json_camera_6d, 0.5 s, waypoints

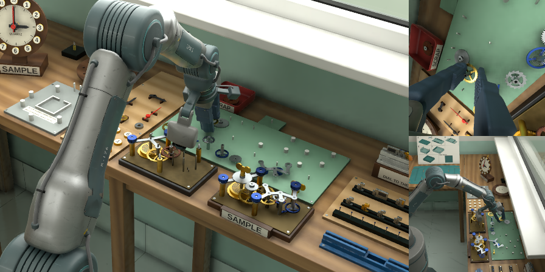R 10 -26 1667, 10 56 82, -35 80 -50, 22. Base. Camera 934, 5 -82 -56
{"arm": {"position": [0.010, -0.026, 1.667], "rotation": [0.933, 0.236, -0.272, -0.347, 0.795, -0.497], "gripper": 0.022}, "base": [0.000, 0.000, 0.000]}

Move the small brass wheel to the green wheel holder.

{"arm": {"position": [0.009, -0.021, 1.671], "rotation": [0.933, 0.236, -0.272, -0.347, 0.796, -0.497], "gripper": 0.036}, "base": [0.000, 0.000, 0.000]}
